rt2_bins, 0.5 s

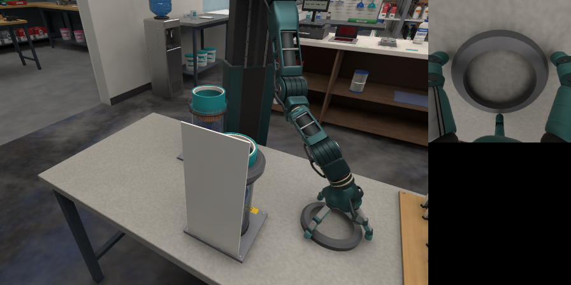R 573 6 14, 0 0 -100, -72 -69 0, 148, tips 0 -99 144, 85 49 144, -86 49 144. Base. Camera 967 -474 620, -81 23 -54, 26 96 1

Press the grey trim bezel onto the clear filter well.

0 128 128 127 128 128 128 0 128 144 134 105 114 137 151 114 137 128 128 128
